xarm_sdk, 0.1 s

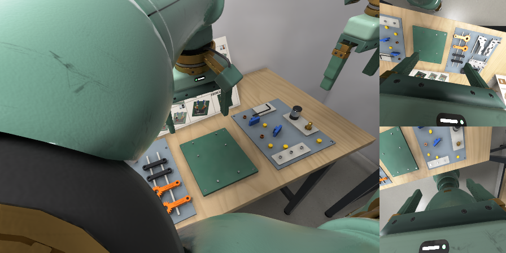R 349 -9 311, 0 0 -100, 0 -100 0, 110. L 391 331 292, 0 0 -100, 0 100 0, 110. Base. Camera 127 418 556, 68 -17 -72, -34 -94 -10
right.set_servo_cartesian([348.8, -9.3, 310.7, -179.8, 0.1, 0.0])
right.set_gripper_position(850)
left.set_servo_cartesian([390.9, 331.5, 292.0, 179.8, 0.1, -179.9])
left.set_gripper_position(850)
base.move(0.0, 0.0, 0.0)

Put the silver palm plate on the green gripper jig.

right.set_servo_cartesian([348.1, -7.0, 310.4, -180.0, 0.1, 0.0])
left.set_servo_cartesian([390.2, 333.7, 291.3, 180.0, 0.1, -179.9])
base.move(-1.4, 20.5, 0.2)
